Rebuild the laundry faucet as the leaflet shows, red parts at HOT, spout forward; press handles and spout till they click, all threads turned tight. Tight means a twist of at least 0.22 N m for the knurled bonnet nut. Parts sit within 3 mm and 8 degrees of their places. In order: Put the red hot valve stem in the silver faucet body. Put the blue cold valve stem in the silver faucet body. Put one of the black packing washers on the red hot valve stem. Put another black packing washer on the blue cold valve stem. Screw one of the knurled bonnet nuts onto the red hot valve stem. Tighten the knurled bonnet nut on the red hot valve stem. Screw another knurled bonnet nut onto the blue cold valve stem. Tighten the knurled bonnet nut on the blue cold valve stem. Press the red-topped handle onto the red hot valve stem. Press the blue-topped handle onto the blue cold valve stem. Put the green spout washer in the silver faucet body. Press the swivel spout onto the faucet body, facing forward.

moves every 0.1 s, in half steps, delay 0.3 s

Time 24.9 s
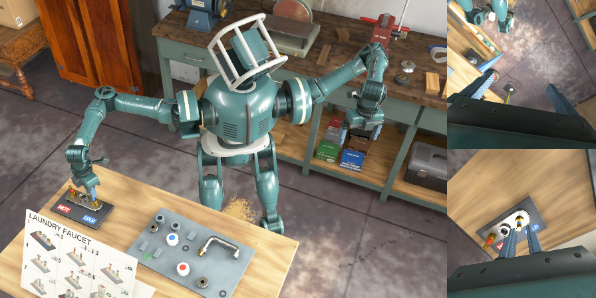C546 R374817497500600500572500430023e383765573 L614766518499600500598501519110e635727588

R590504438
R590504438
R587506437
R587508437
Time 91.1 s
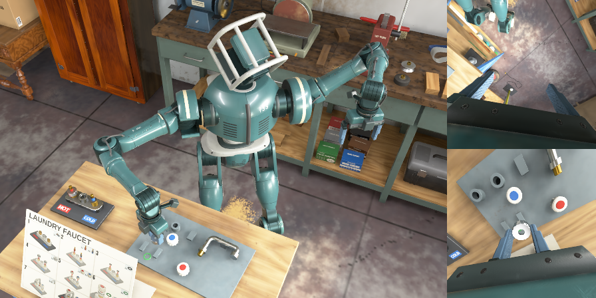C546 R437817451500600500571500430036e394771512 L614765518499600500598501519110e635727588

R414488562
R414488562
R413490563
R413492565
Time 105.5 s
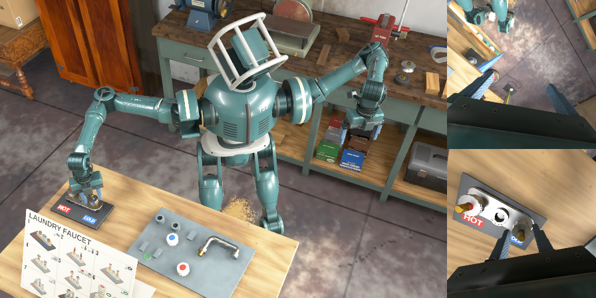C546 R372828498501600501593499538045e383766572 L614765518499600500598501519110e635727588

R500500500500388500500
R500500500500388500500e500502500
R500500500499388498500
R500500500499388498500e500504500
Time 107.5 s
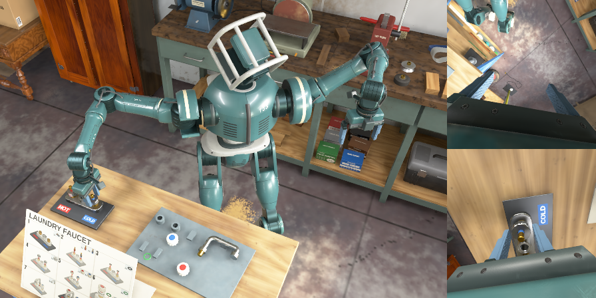C546 R372828499500600500476500403045e383766573 L614765518499600500598501519110e635727588

R500500500499396498500
R500502500500434500500
R500500500500476500500
R500500500
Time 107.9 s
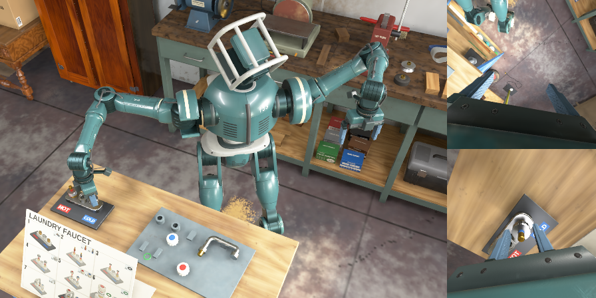C546 R372828498500600500554500416045e383766573 L614765518499600500598501519110e635727588

hold
R500500500500500500460
R500500500500500500460
R500500500500500500460
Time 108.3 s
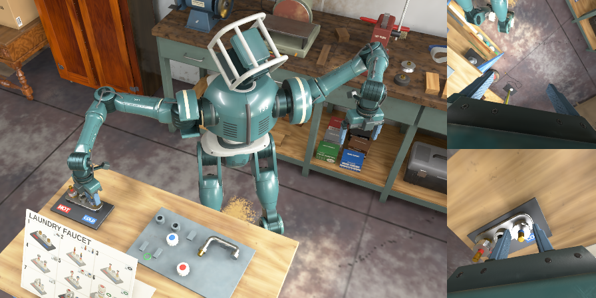C546 R372829498500600500577500436045e383766573 L614765518499600500598501519110e635727588

R502500499500500500463
R500500500500508500500
R500500500500546500500e499506498
R500500500500586500500
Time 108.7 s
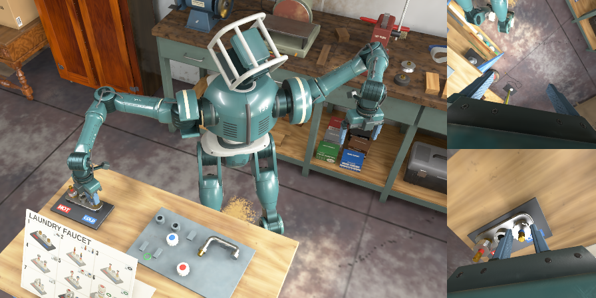C546 R372829499500600500577500436037e383766573 L614765518499600500598501519110e635727588

R502500499501608502500e499502498
R502500499501612502500
R502500499501610502500e499502498
R502500499500612500500
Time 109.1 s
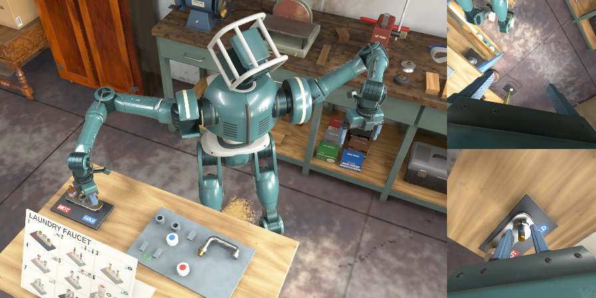C546 R372829499500600500544500410037e383767573 L614765518499600500598501519110e635727588

R502500499500612500500
R501500497500610500500e499502498
R501500497501610502500
R501500497499612503500
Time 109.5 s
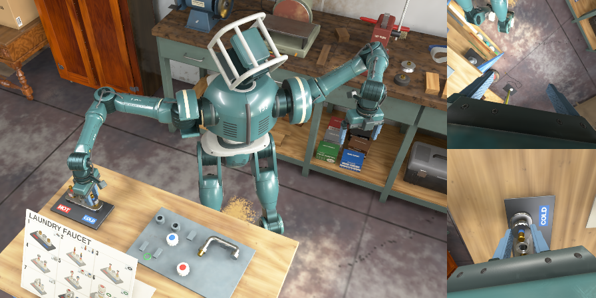C546 R372829499500600500463501407037e383766573 L614765518499600500598501519110e635727588

R499500498499612503500e500500500
R499500498499612503500
R499500498499612503500e500502500
R499500498500612504500
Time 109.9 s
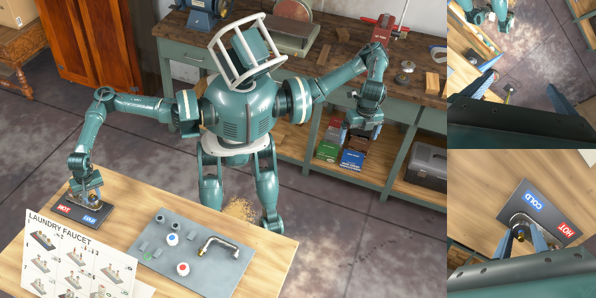C546 R372829499501600501407501463036e383766572 L614765518499600500598501519110e635727588

R499500498501610504500e499502498
R499500498501612502500
R499500498501612502500
R499500498501612504500e499500498
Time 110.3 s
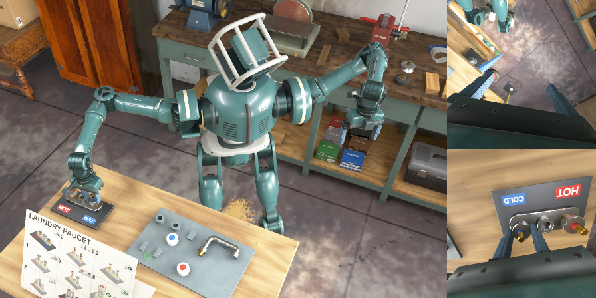C546 R372829499501600500409501542036e383766573 L614765518499600500598501519110e635727588

R499500498501612504500
R499500498501612504500e499502498
R499500498501612502500
R499500498501612502500e499502498
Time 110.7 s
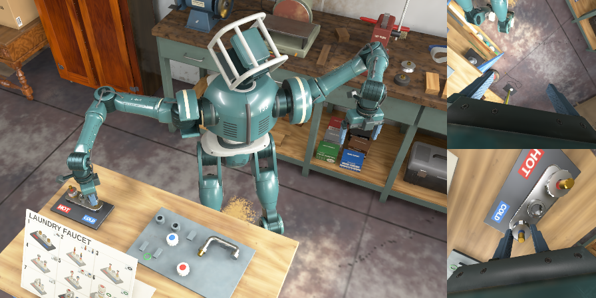C546 R372829499501600500469500595036e383766573 L614765518499600500598501519110e635727588

R499500498501612502500
R499500498501610502500
R499500498501610502500e499502498
R499500498501604502510
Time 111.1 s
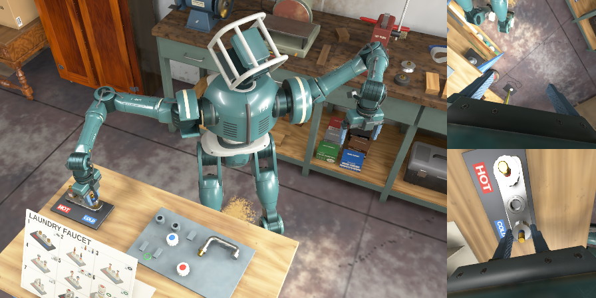C546 R372829499500600500549500587036e383766573 L614765518499600500598501519110e635727588

R499500498499568503509
hold
R501500502500504500500
R501500502500492500500
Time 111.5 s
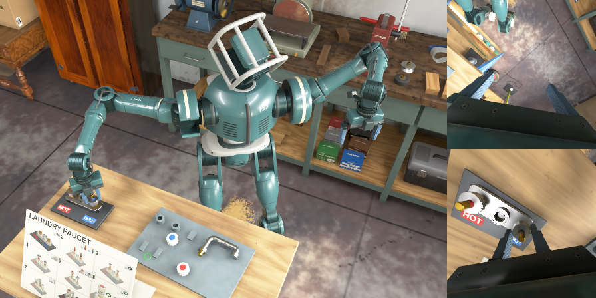C546 R372829498500600501595499530042e383766572 L614765518499600500598501519110e635727588

R500500500500456500500
R500500500499416498500e500504500
R500500500501394497500
R498500501499390498500
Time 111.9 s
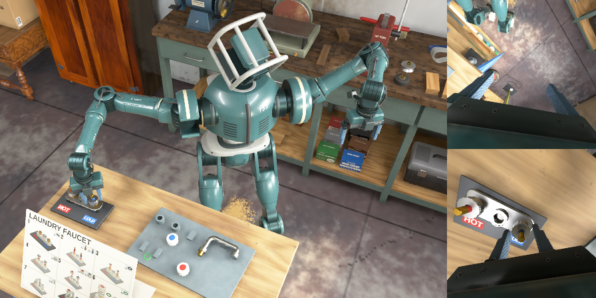C546 R372829499500600500595500531045e383765573 L614765518499600500598501519110e635727588

R500500500499390498500e499504498
R500500500500392500500
R500500500500392500500
R500500500500392500500e500500500
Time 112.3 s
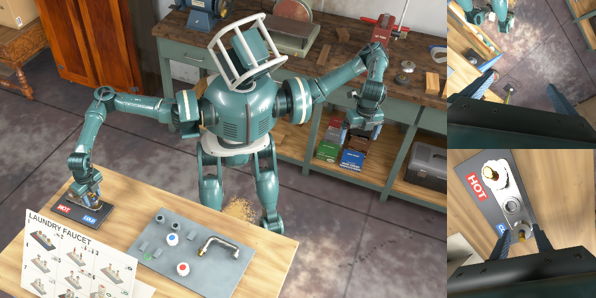C546 R372829499501600500548500588045e383765573 L614765518499600500598501519110e635727588

R500500500499392498500
R500500500499392498500e499506498
R500500500499390498500
R500500500499390498500
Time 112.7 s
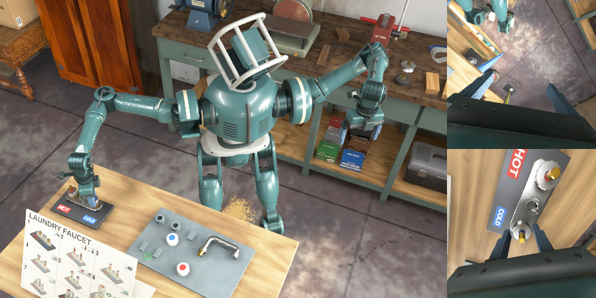C546 R372829498500600500471500596045e383766573 L614765518499600500598501519110e635727588

R500500500500392500500e499504498
R500500500500392500500
R500500500499390498500
R500500500499390498500e500502500
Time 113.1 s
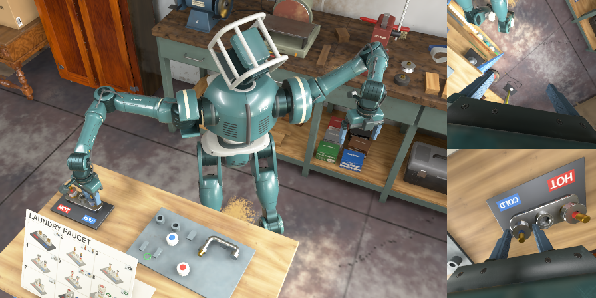C546 R372829499500600500411500545045e383766573 L614765518499600500598501519110e635727588

R500500500499392498500
R500500500500392500500
R500500500500392500500e499502498
R500500500501392497500
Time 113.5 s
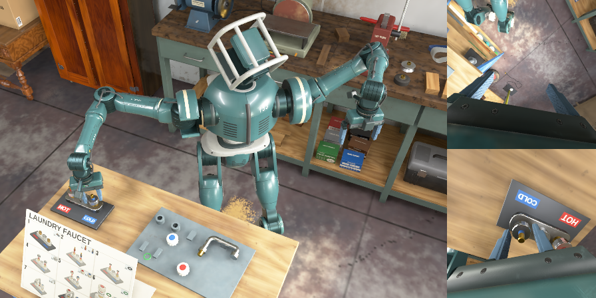C546 R372829498500600500405500468045e383766573 L614765518499600500598501519110e635727588

R500500500501390497500
R500500500499390498500e500502500
R500500500499392498500
R500500500500392500500e500502500
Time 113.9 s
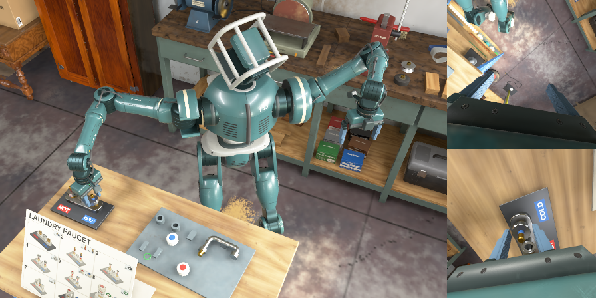C546 R372829499501600501457501410045e383766573 L614765518499600500598501519110e635727588

R500500500500390500500
R500500500499392498500e499504498
R500500500499392498500
R500500500499398498500
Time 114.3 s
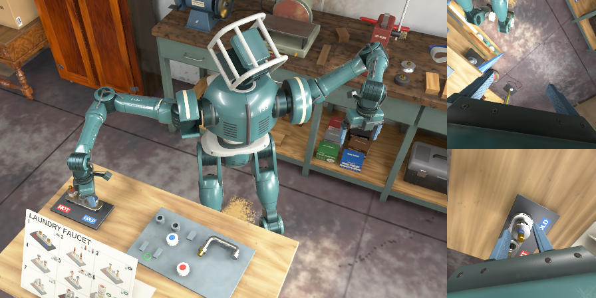C546 R372829498500600500535500406045e383766573 L614765518499600500598501519110e635727588

R500500500500436500500e499504498
R500500500500476500500
R500500500
hold
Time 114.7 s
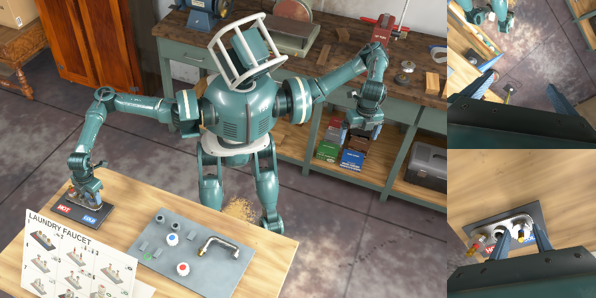C546 R372829498500600500589499455045e383766573 L614765518499600500598501519110e635727588

R500500500500500500460
R500500500500500500460
R500500500500500500460
hold
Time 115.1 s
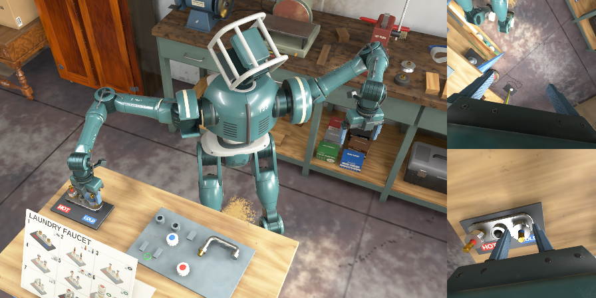C546 R372829498500600500591500459045e383767573 L614765518499600500598501519110e635727588

R500500500500508500500
R500500500500542500500
R500500500501576502500
R500500500501594502500e499502498
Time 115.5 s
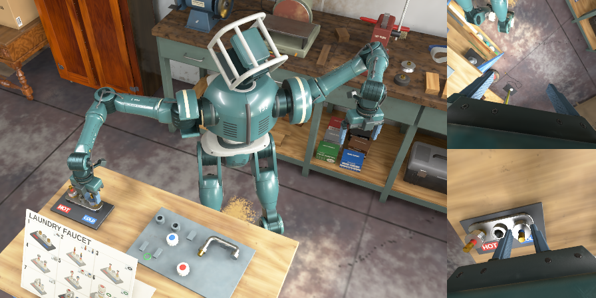C546 R372829499500600500591500458037e383767573 L614765518499600500598501519110e635727588

R500500500501598502500
R502500499501600502500
R502500499501600502500e499502498
R502500499503598501500
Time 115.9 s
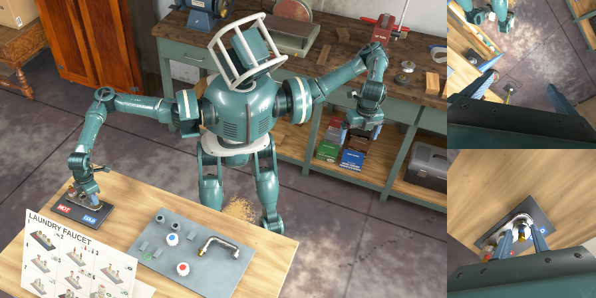C546 R372829499501600500556500417037e383767573 L614765518499600500598501519110e635727588

R502500499503598501500
R502500499501600502500e499500498
R501500497500600500500
R501500497500600500500
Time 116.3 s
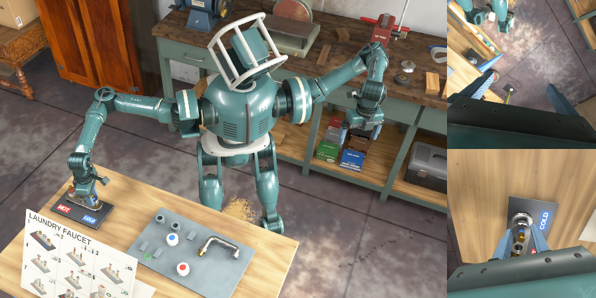C546 R372829499500600500486500401037e383767573 L614765518499600500598501519110e635727588

R501500497500598500500e499502498
R501500497501598502500
R501500497499596503500
R501500497499574503500
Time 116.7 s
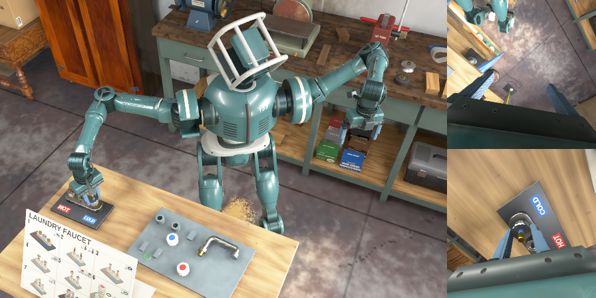C546 R372829499500600500423501436037e383766573 L614765518499600500598501519110e635727588

R501500497498550501500e500502500
R499500498498540501500
R499500498498538501500
R499500498501536502500
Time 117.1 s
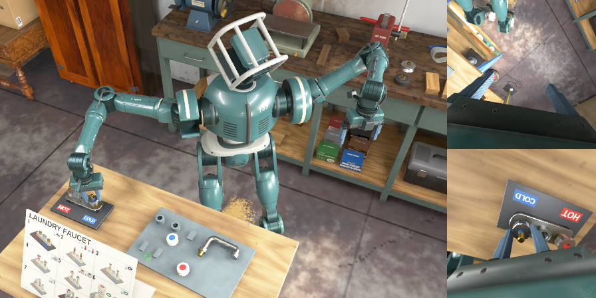C546 R372829499501600501400501490037e383766573 L614765518499600500598501519110e635727588

R499500498501536502500e499506498
R499500498501536502500
R499500498499536503500
R499500498499536503500
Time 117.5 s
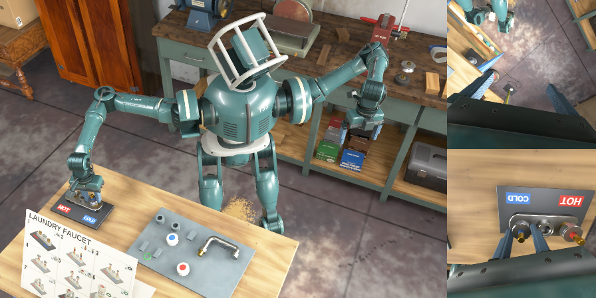C546 R372829499501600501402501518037e383766573 L614765518499600500598501519110e635727588

R499500498499536503500
R499500498501536502500
R499500498501538502500
R499500498500538500500e499504498
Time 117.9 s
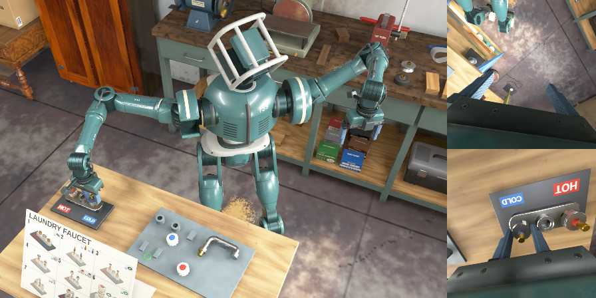C546 R372829499501600500410501544037e383766573 L614765518499600500598501519110e635727588

R500500500500536500500
R502500499500526500500
R502500499501516502500
R502500499500514500500
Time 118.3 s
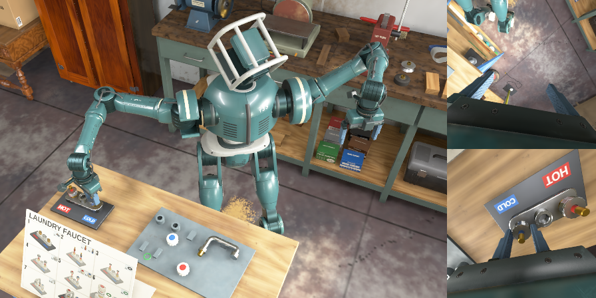C546 R372829498501600500425500566037e383766573 L614765518499600500598501519110e635727588

R502500499500514500500
R502500499500512500500
R502500499500512500500
R500500500500498500500
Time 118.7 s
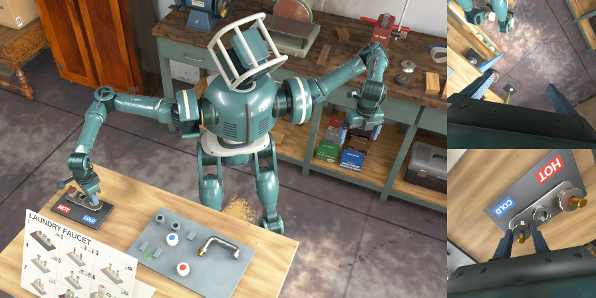C546 R372829499500600500434500575036e383766573 L614765518499600500598501519110e635727588

hold
hold
hold
hold
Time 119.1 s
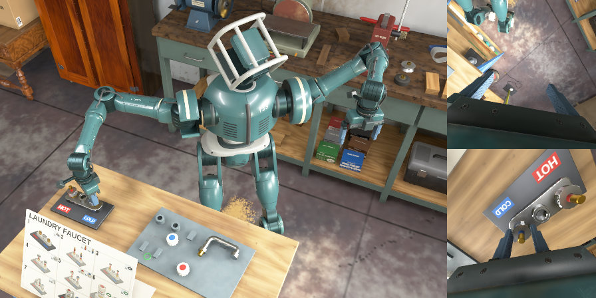C546 R372829499500600500437500577036e383766573 L614765518499600500598501519110e635727588

R500500500500502500500
R500500500500506500500
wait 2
R500500500500504500510
hold
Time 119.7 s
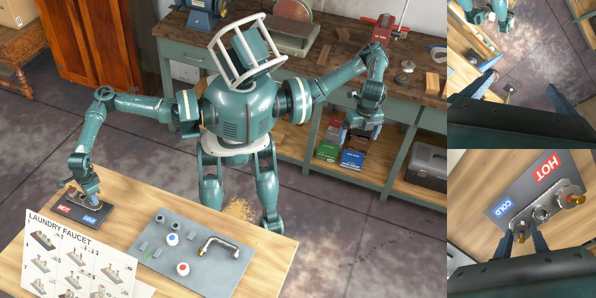C546 R372829499500600500437500578036e383766573 L614765518499600500598501519110e635727588

R500500500500502500500
hold
R500500500500492500500
R500500500500456500500
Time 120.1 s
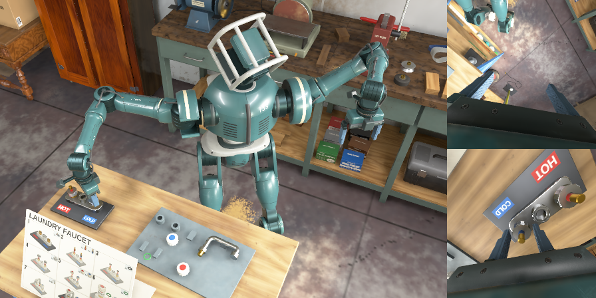C546 R372829499500600500439500579046e383765573 L614765518499600500598501519110e635727588

R500500500500418500500e499506498
R500500500499398498500
R500500500499394498500
R500500500500394500500e500500500
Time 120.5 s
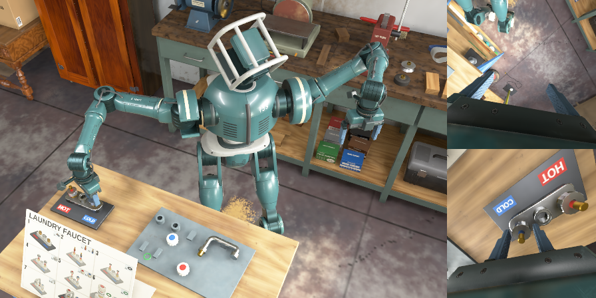C546 R372829499500600500423500564046e383765573 L614765518499600500598501519110e635727588

R500500500500394500500
R500500500499394498500
R500500500501394497500e499502498
R500500500500394500500
